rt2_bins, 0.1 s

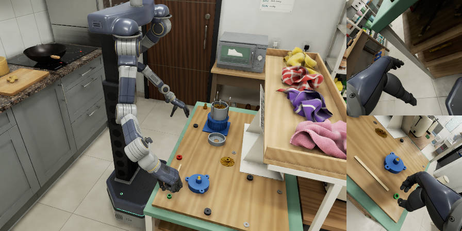R 393 -555 869, 0 1 -100, 96 27 0, 24, tips 15 27 124, 24 66 125, 7 67 125, -10 40 66, -21 39 59. L 190 288 669, 0 0 -100, -96 -29 0, 96, tips 15 12 123, 21 -106 124, 4 -106 125, -13 -107 122, -28 -104 102. Base. Camera 614 -1227 1655, -25 81 -53, 95 31 2

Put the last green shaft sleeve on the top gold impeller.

0 128 128 125 128 128 128 191 128 128 128 128 128 128 128 128 128 128 128 128 128 128 128 128 128 128 128 128 128 0 128 128 128 128 128 128 128 128 128 128 128 128 128 128 128 128 128 128
